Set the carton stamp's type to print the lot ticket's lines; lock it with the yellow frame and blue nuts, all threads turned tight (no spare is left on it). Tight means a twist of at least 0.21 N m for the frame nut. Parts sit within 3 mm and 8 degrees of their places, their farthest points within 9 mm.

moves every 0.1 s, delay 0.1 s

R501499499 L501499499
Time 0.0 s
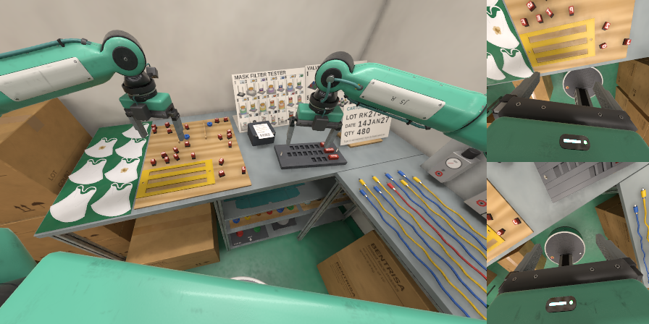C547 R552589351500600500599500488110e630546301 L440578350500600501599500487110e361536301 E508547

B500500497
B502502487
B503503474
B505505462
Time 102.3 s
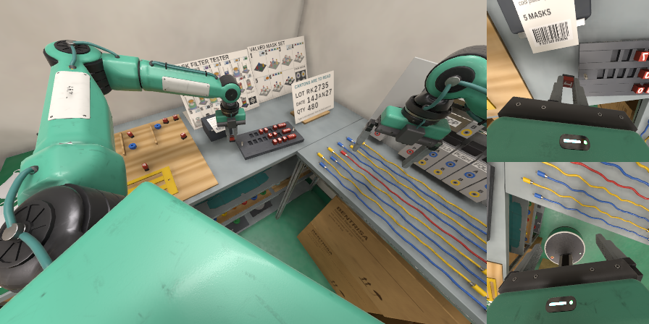C551 R593586324500600500588500452110e646545248 L495622386500600500600500501019e413540358 E529551

L558499520500541499500e560504518
L559499520500540499500e563508515
L559499520501540499500e563509511
L558498520501540499500e563512507
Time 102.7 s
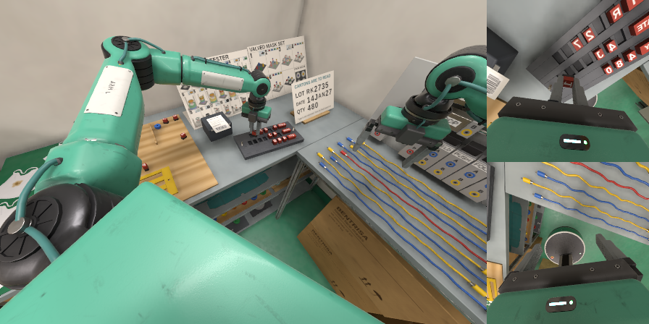C551 R593586324500600500588500452110e646545248 L517622394500600499587500451019e432542364 E529551

L554498520501538499500e561513503
L544499516501531499500e552512500
L532501512501523499500
L517507507501513500500
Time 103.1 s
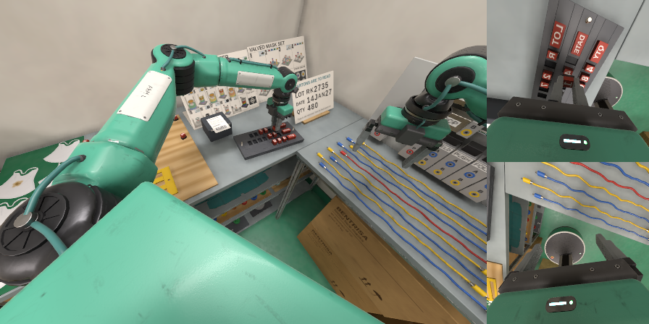C551 R593587324500600500588500452110e645545248 L542622402500600499545499411019e459547365 E529551

L506513503501506500500
L501513501
L499509500
L499503500
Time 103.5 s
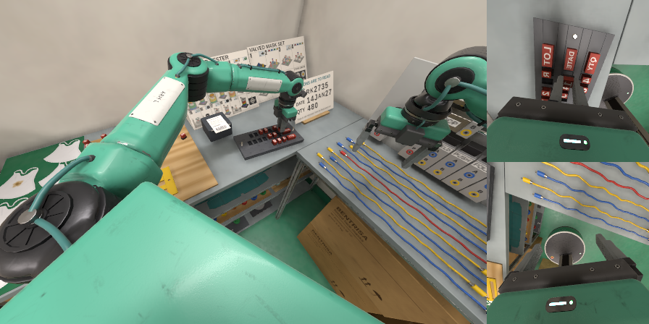C551 R593586324500600500588500452110e646545248 L545627403500600500537500407019e463550365 E529551

hold
L499499499
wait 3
L499499499
hold
hold
L499499499
hold
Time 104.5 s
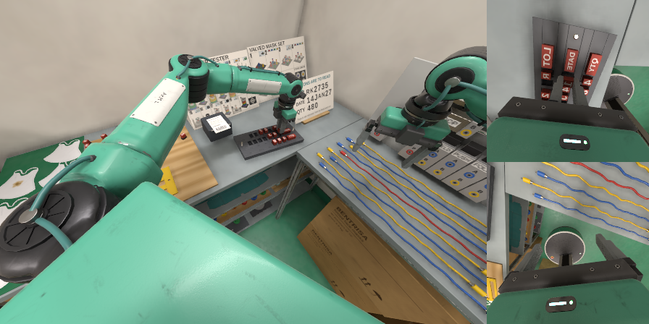C551 R593586324500600500588500452110e646545248 L545628404500600500537500407019e463551365 E529551

hold
L499500499
L498502499
L498504500
L499504499
L499503499
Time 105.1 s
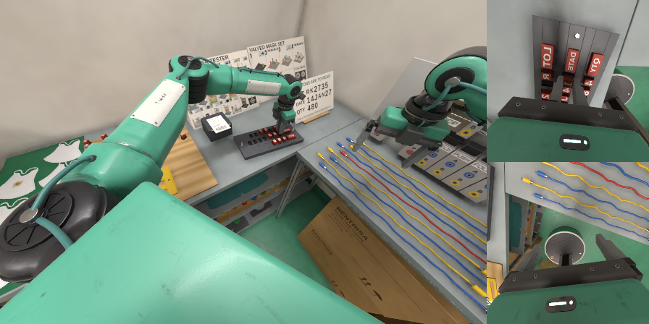C551 R593586324500600500588500452110e646545248 L545630404500600500537500407019e462552365 E529551

L499503499
L499504499
L499504499
L499504499
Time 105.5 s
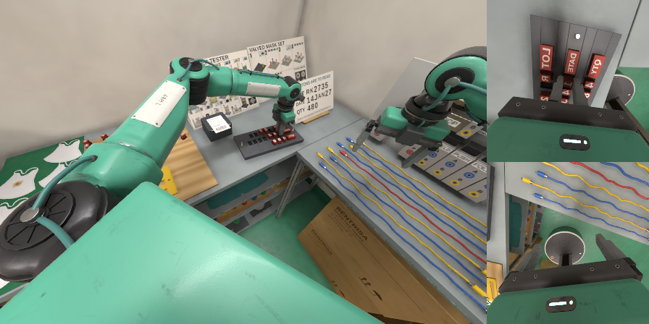C551 R593586324500600500588500452110e646545248 L545632404500600500537500407019e462553365 E529551

L499503499
L499502499
hold
hold
L499500499500500500513
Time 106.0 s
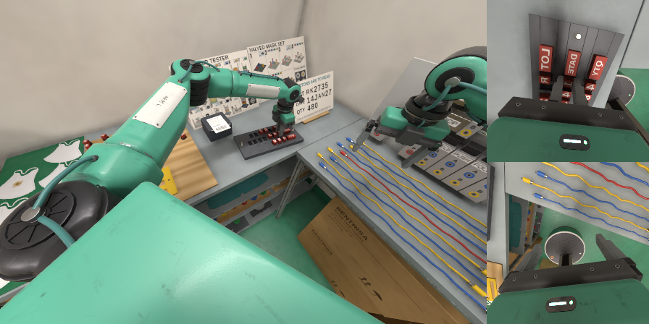C551 R593586324500600500588500452110e646545248 L545633404500600500537500407019e463554365 E529551

hold
hold
hold
L500497498
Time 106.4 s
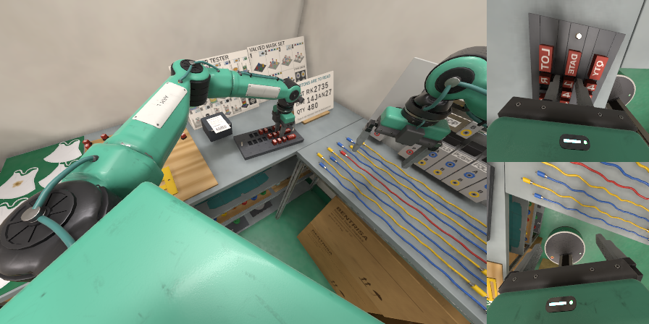C551 R593587324500600500588500452110e646545248 L545633404500600500537500407032e463554365 E529551

L500493498
L495483499500498500500e499490500
L488471500500494500500
L474463500500485500503
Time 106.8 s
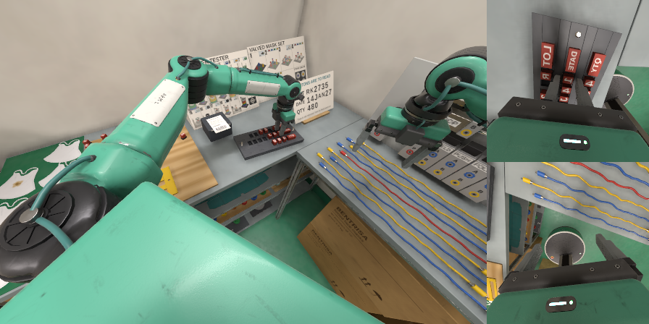C551 R593587324500600500588500452110e646545248 L543629404500600500539500408032e462552365 E529551

L456462499500474500500
L442469499500467500500e446479498
L437481499500464500500e445483495
L436491499500462501500
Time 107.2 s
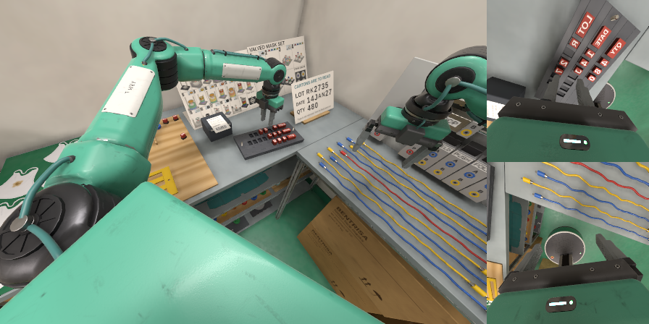C551 R593586324500600500588500452110e646545248 L521614404501600501576500435035e438540364 E529551

L436497499499462501500
L436499499499462500500
L436499499500462500500e449499484
L436499499500463501500e451499481
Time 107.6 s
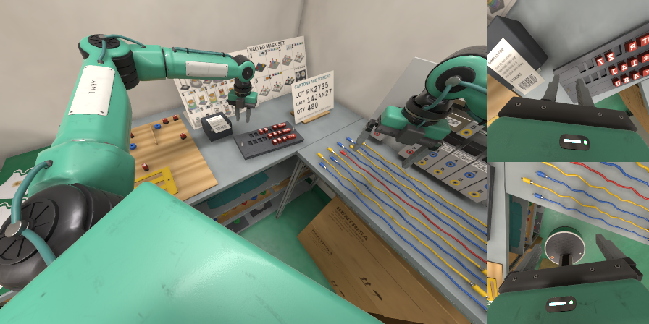C551 R593586324500600500588500452110e646545248 L497614404501600500598499480035e419540360 E529551

L437499498500463501500e454503480
L437499498499462501500e454507477
L437499499500462501500e458507476
L436499499500463501500
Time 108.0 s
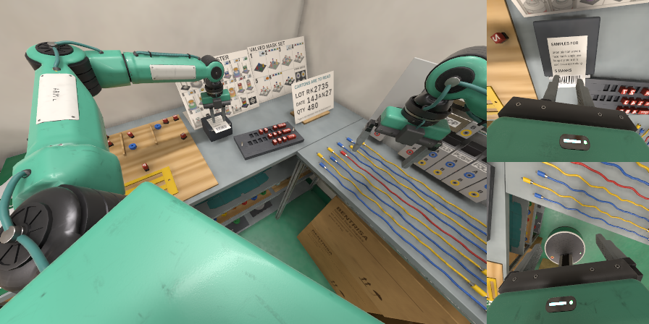C551 R593586324500600500588500452110e646545248 L470614404500600500594500535035e398541351 E529551

L437498499500463500500
L437499499500462500500
L437499499500462501500
L438499498500463501500
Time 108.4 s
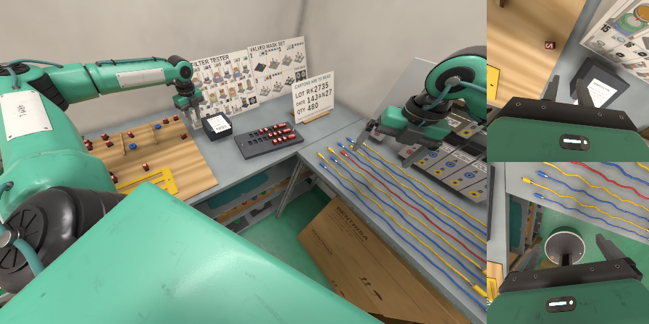C551 R593586324500600500588500452110e646545248 L442614404501600500561499580035e380546338 E529551

L438498499500463501500
L437498499500463501500
L437499499500463501500
L437499499500463500500
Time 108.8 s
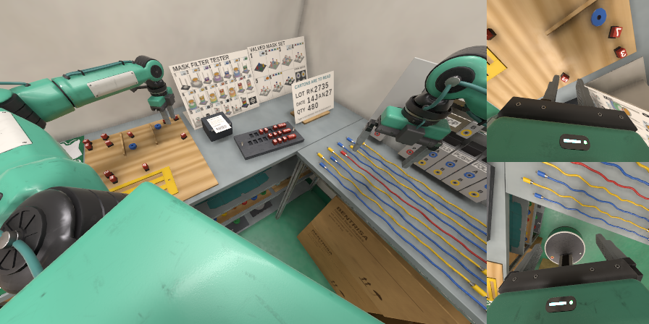C551 R593586324500600500588500452110e646545248 L412614404500600500502500600035e366555322 E529551

L437498499500462501500
L437499498500462501500
L438499498500463501500e493510485
L438505499500463501500e495510488
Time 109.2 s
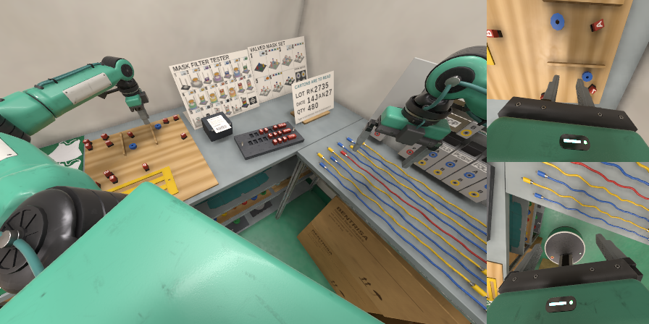C551 R593586324500600500588500452110e647545248 L388614404500600500455500589035e361559315 E529551

L440514499500464501500e497509492
L449524499500470501500e498503496
L464531499501479501500
L480528499501488501500
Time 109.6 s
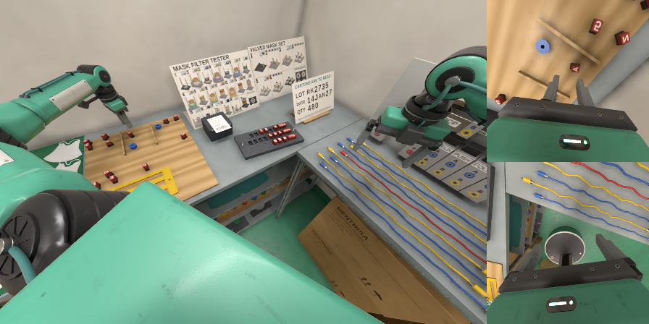C551 R593586324500600500588500452110e647545248 L364622404501600499418501557035e359562311 E529551

L493518499
L499508499
L500502498500500500500
hold
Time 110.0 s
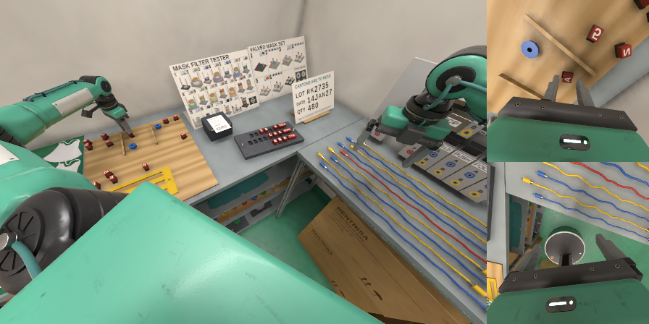C551 R594586324500600500588500452110e647545248 L361629404500600500414500552035e359562311 E529551

L501499499
hold
L501500499
L501502499
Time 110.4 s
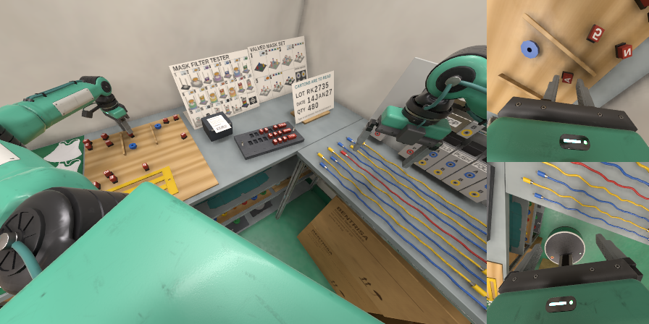C551 R593586324500600500588500452110e647545248 L361630404500600500414500551035e360562311 E529551

L501504499
L501506499
L501506499
L501505499
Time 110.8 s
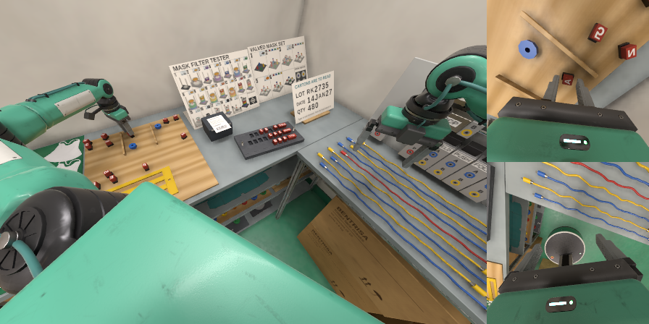C551 R593586324500600500588500452110e647545248 L361633404500600500414500551035e360561312 E529551

L501503499
hold
hold
L500498499500501500465
